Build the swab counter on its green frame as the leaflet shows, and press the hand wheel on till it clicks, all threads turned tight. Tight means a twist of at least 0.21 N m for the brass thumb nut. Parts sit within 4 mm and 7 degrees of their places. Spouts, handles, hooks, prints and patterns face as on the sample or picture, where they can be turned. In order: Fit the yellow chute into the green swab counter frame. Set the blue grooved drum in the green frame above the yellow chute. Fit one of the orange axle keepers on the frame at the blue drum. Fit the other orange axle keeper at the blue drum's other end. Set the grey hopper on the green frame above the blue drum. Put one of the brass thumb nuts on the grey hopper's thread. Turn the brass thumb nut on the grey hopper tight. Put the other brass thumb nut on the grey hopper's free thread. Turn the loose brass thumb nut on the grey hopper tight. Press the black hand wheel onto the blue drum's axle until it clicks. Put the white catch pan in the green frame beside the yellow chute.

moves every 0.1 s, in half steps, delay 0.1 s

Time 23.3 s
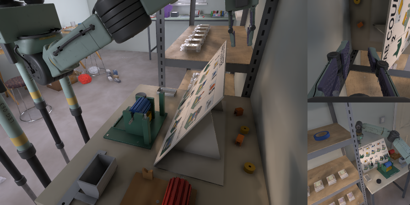C533 R572538397520598496408520534034e487511356

R530584483500488513500
R524586485500484513500
R519588490500478511500
R514590492501472509500
R511586493501466509500
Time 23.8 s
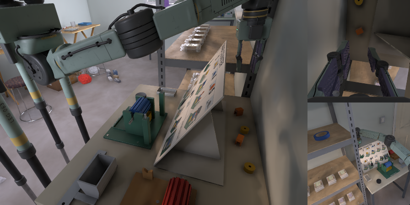C533 R580561393508600498402508520034e494523361

R508582495499464508500
R508578496500462506500
R508568496501464504500
R506556496501468504500
R505542498501476504500
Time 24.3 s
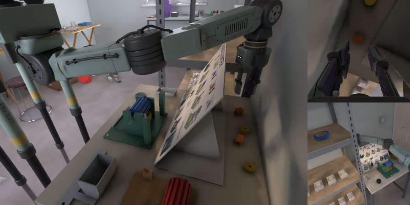C533 R582580392502600500401502490034e497534361

R503522499499486502500
hold
hold
hold
hold
Re496480501
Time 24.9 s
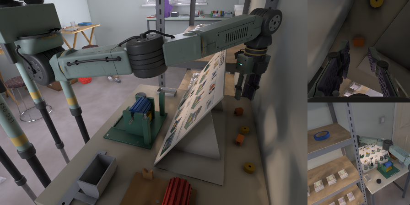C533 R582586391500600500402500478034e498536362

Re494462504
R500500500e493456508
Re493456512
Re493460512
Re495462515
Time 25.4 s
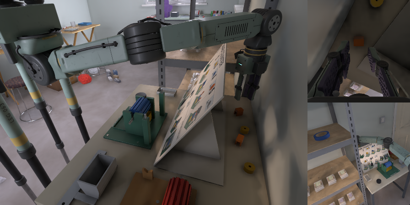C533 R582586391500600500402500478034e497528364

Re494466517
Re494466521
Re494466523
Re495470526
Re494472528
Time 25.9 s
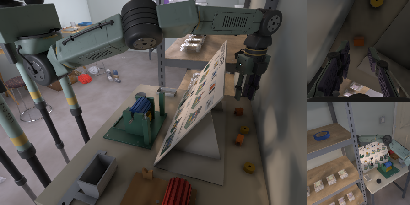C533 R582586391500600500402500478034e495519369

Re496478524
hold
R500500500
hold
hold
R500512500
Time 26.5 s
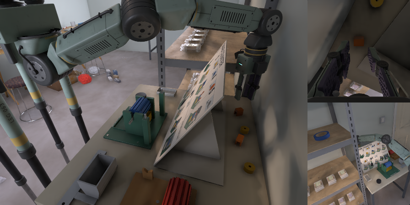C533 R583586391500600500402500478034e495515373

R500528500e505518487
R500550500e508532477
R500560500e510540474
R500550500e508534479
R500534500e505524487
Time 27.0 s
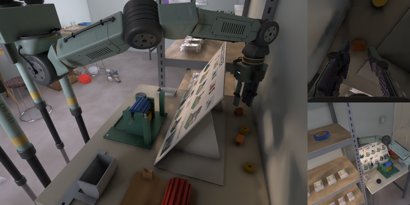C533 R583593391500600500402500478034e496520369

R500518500e502516490
R500510500e501510492
hold
hold
hold
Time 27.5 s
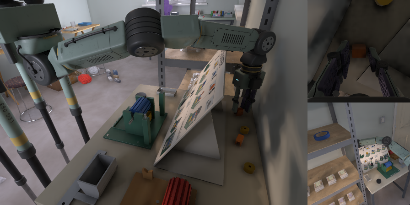C533 R583600391500600500402500478034e497524367

R500500500500500500485
hold
hold
hold
hold
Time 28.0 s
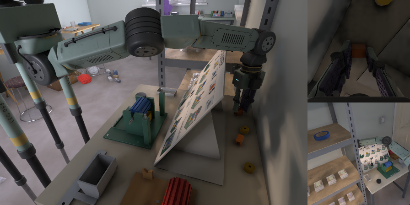C533 R583600391500600500402500478026e497524367

hold
R500500500500500500492
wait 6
R499502502
hold
hold
R499486502e498500495
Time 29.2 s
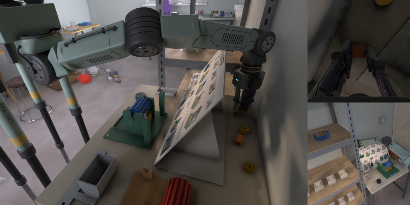C533 R582600391500600500402500479025e497524367

R499466502500502500500e495498492
R498440499501510498500e492490486
R496420499499518496500e488474487
R494412500499526496500e486464493
R492410504499530496500e489468496
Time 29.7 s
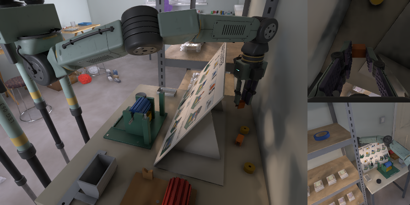C533 R582589392502600500401502485025e495522364

R492414504499534496500e488472498
R492414504499534496500e488476498
R492414505500534494500e489478496
R490412505501530492500e487480489
R485416505500526489500e487482484
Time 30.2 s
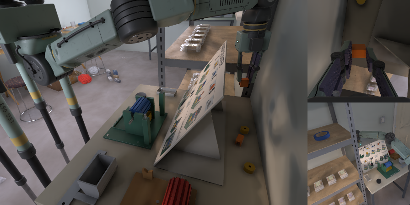C533 R580565393506600498401507515025e491514363

R483416506500522489500e483482483
R477418511498516487500e482482481
R472418511499512485500e480484474
R463420514498508482500e474484465
R450422516501504481500e473484458
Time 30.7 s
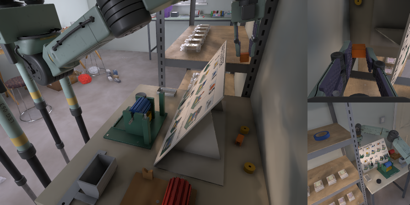C533 R575543395518598496407518532025e487509358

R429438521500500483500e462488446
R410460520500498487500e463502438
R398490518502498494500e465512438
R393516512503498503500
R393534508502498511500
